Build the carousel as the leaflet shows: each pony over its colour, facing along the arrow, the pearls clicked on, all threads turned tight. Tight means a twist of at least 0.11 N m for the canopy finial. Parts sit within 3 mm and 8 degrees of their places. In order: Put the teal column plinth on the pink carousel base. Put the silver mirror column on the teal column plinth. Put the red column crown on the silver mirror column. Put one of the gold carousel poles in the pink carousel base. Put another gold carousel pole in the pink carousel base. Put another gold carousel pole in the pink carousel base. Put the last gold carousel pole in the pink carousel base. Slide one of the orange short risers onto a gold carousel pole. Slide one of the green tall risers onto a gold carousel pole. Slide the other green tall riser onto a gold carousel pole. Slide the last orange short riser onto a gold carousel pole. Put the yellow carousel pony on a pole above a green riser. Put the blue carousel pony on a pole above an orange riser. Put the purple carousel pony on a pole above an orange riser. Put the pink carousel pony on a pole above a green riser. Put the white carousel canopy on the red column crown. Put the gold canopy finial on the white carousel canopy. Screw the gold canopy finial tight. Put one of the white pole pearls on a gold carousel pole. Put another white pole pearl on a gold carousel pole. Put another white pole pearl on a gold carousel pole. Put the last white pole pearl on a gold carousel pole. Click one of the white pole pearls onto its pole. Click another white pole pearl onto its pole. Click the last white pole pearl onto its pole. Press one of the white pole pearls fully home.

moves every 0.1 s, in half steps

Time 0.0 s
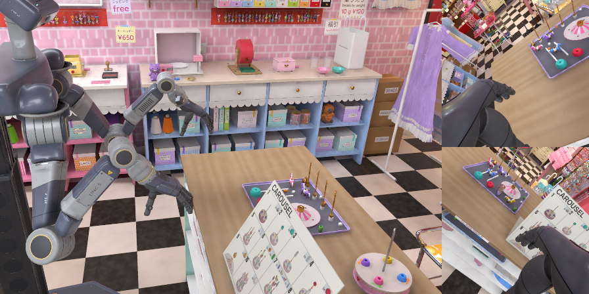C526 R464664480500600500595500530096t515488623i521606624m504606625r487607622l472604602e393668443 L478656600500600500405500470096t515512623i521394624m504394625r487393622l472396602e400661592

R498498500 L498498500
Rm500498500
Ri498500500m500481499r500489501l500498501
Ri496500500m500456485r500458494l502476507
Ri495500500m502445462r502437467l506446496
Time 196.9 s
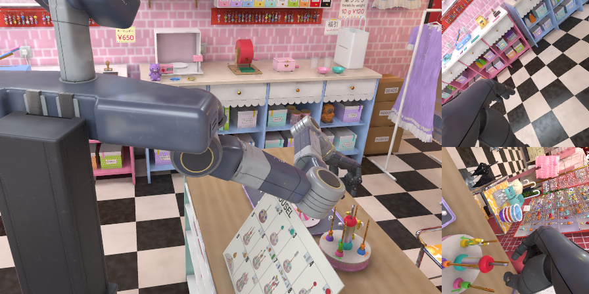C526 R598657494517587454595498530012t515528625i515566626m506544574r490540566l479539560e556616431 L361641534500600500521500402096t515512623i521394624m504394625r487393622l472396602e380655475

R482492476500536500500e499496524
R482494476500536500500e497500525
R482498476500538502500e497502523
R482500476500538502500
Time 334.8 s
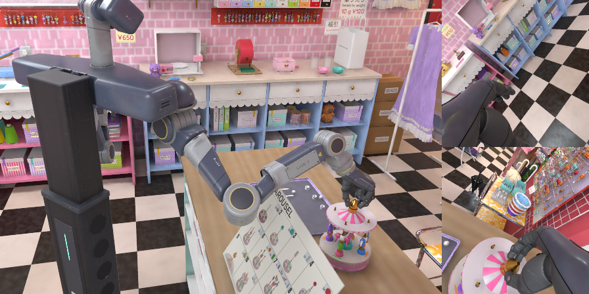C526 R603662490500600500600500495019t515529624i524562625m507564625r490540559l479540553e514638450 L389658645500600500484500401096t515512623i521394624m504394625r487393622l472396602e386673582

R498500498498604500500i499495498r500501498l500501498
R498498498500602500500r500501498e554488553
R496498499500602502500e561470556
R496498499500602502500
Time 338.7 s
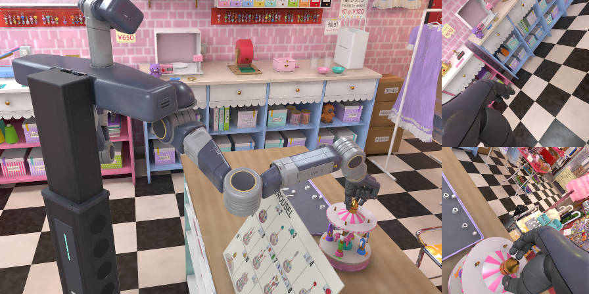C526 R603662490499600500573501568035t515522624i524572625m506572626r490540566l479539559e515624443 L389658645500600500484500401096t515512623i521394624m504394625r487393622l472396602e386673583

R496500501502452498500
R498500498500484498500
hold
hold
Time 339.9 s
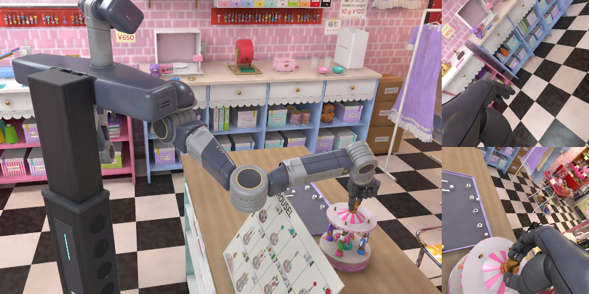C526 R603663490500600500557500582022t515527625i524564626m506564626r490540566l479539559e518624445 L389658645500600500484500401096t515512623i521394624m504394625r487393622l472396602e386673582

Rm500500499
Rt500506498i500498499m500498498
Rt501511498m500497498r500500497l500500497
Rt500509498
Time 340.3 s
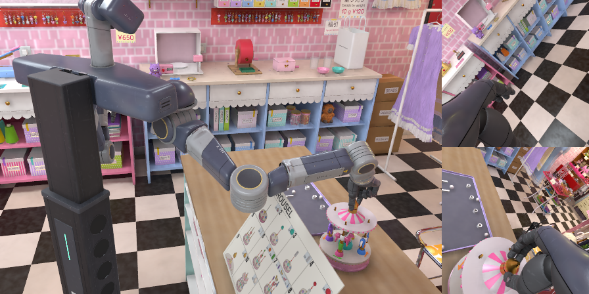C526 R603663490500600500557500582020t515528624i524563625m507563625r491540564l479539558e518624445 L389658645500600500484500401096t515512623i521394624m504394625r487393622l472396602e386673582

R498498498500502500500t500506499r500500497
R498498500500512500500r500500497l501501498
R498498500500526500500i499497499l501501498
R498498498500542500500r499501498l500501498e479498481
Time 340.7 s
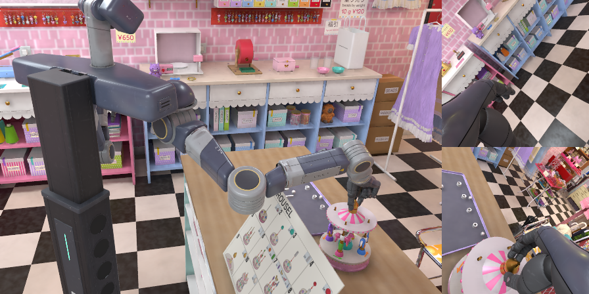C526 R603663490500600500568500573021t515528624i524563625m507563625r491540561l479540555e517624444 L389658645500600500484500401096t515512623i521394624m504394625r487393622l472396602e386673582

R496498499500552500500
R498498498500556498500t501506499r500501499l500500499
R498498498500558500500r500501499
R496498499502558500500t502506499i500498500e497482492
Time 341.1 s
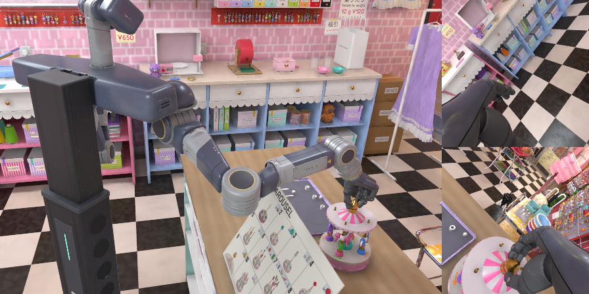C526 R603663490500600500593500538021t514528624i524563625m507564626r490541560l479540554e513623441 L389658645500600500484500401096t515512623i521394624m504394625r487393622l472396602e386673583

R498498500500556500500
R498498500500556500500
R496498501500558500500
R496498499500558500500
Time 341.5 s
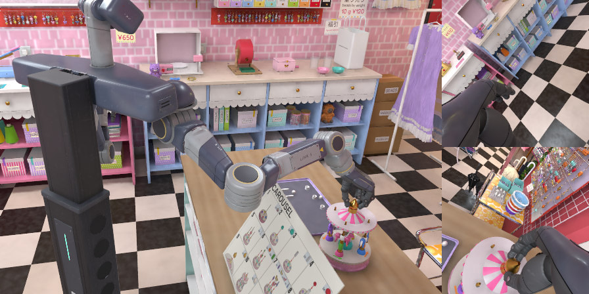C526 R603663490500600500600500496020t515529624i524563625m507564626r490542559l479540554e515620441 L389658645500600500484500401096t515512623i521394624m504394625r487393622l472396602e386673582

R498498498500558500500e527490520
R498498498500558500500
R496498499500558500500
R496498499500556500500
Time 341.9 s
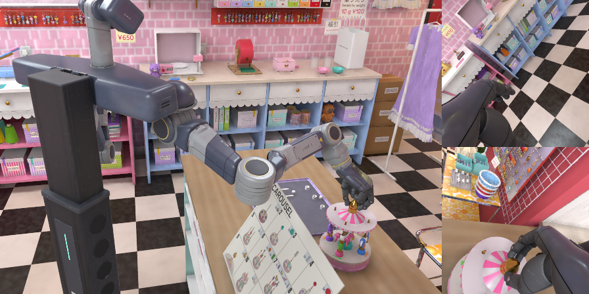C526 R603663490500600500589500454020t515529624i524563626m507564626r490542559l479540554e521619447 L389658645500600500484500401096t515512623i521394624m504394625r487393622l472396602e386673583

R496498501500556500500e536492537
R498498500500558500500
R498498502500558500500t503505499i499496499
R498498502500556500500t505506499
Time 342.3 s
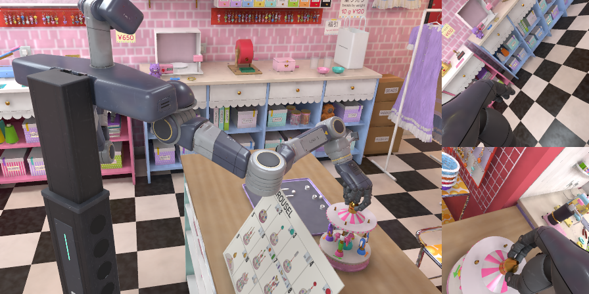C526 R603663490500600500560500420019t513529624i524563626m507562625r490542559l479540554e529618456 L389658645500600500484500401096t515512623i521394624m504394625r487393622l472396602e386673583

R500498502500556500500t506507498r500500499e534494552
R500498502500556500500i499496499l500501499
R498498502502556500500t506508498r500501498
R500498502502556500500
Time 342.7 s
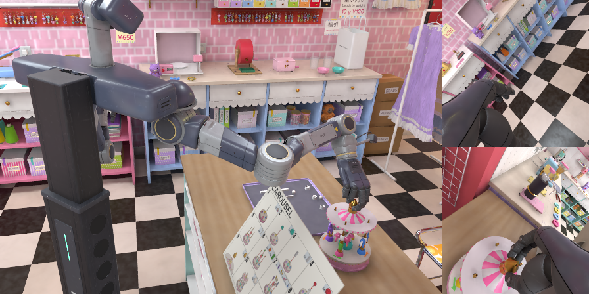C526 R603663490500600500521500402020t513528624i524563626m507563625r490542558l478541553e535618467 L389658645500600500484500401096t515512623i521394624m504394625r487393622l472396602e386673582

R500498500500556500500
R498498500500558500500e522488557
R496498501500552500500t501506499i499498499m499495498
R494498501500530500500m499494498
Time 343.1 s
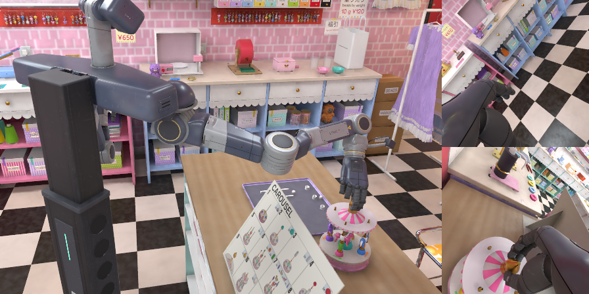C526 R603663490500600500482500402020t516529624i524564626m506564625r490543558l478541553e540616479 L390658645500600500484500401096t515512623i521394624m504394625r487393622l472396602e386673582

Rt502507499i499497499
Ri499495499l500500499
Rt501506499m500497499
Rt501504499i500497499m500498499l501500500
Rt500501500i500499500m500499500l500500501
Rt500499500i500501500m500501500
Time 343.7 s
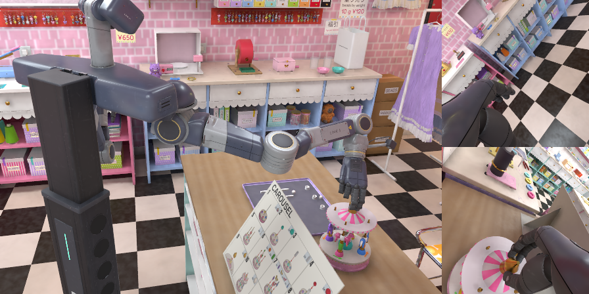C526 R603663490500600500481500402022t516527625i524565626m506563625r490543557l478541553e540616480 L389658645500600500484500401096t515512623i521394624m504394625r487393622l472396602e386673583

Rt500498500i500502500m500502500
Rt500497500i500504500m500504500
Rt500496500i500505500m500506500r500500501
Rt499495500i500505500m500507500r500499504l501498503
Rl500499503
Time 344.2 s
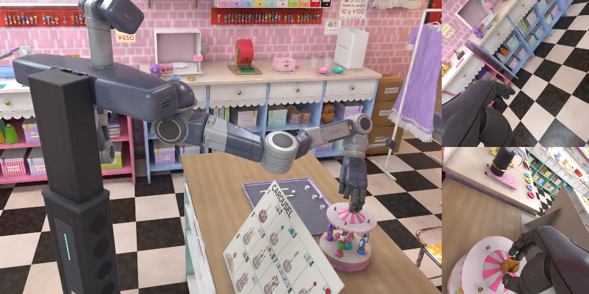C526 R603663490500600500481500402033t516523625i524571626m506570625r490542560l478540555e540616480 L389658645500600500484500401096t515512623i521394624m504394625r487393622l472396602e386673583

Rr500501504l500500503
Rr500500503l500500503
R498498498500490500500
R498498498500452500500
